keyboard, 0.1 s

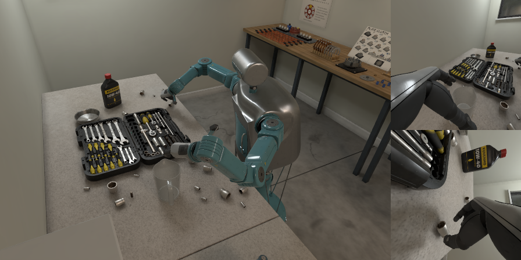R -164 909 1635, 22 82 54, -93 1 36, 24, tips 15 20 124, 15 74 125, 6 43 74. L -34 664 789, 10 79 61, 99 0 -17, 96, tips 15 12 123, 21 -106 124, 4 -106 125. Base. Camera 1807, 0 57 82, 100 -1 0

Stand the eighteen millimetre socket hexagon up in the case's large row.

R> f6
